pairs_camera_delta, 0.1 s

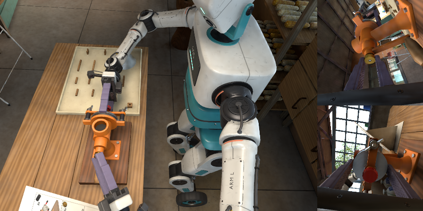R -190 41 797, 0 80 -59, -6 59 80, 88. L -190 168 703, -44 -84 31, -48 51 71, 27. Base. Camera 835, 6 -59 -80

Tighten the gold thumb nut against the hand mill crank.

R: position x=+0 y=+0 z=+0 grip=-10 | L: position x=+0 y=+0 z=+0 rotation rx=-0.6 ry=-10.8 rz=+7.3 grip=-27
